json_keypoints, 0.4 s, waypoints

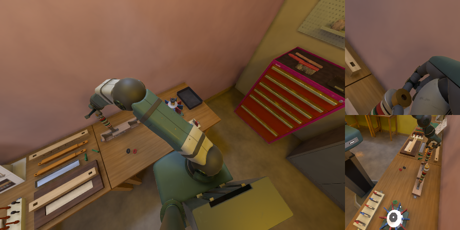R 578 471 293, -6 11 -99, 85 52 1, 13, tips 18 27 107, 18 65 108, 7 45 65. Base. Camera 6 149 978, 50 -18 -84, -33 -94 0
{"arm": {"points": [584.9, 457.0, 412.4, 564.2, 462.0, 293.1, 592.2, 479.0, 293.5], "thumb": [17.6, 27.0, 106.6], "index": [17.8, 65.0, 107.7], "middle": [6.5, 44.6, 65.4]}, "base": [0.0, 0.0, 0.000]}

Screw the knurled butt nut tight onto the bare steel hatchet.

{"arm": {"points": [585.9, 420.5, 399.9, 563.5, 472.2, 292.9, 592.2, 476.7, 293.1], "thumb": [18.3, 28.8, 105.3], "index": [17.9, 62.0, 106.7], "middle": [6.5, 44.7, 65.1]}, "base": [0.1, 0.0, 0.000]}
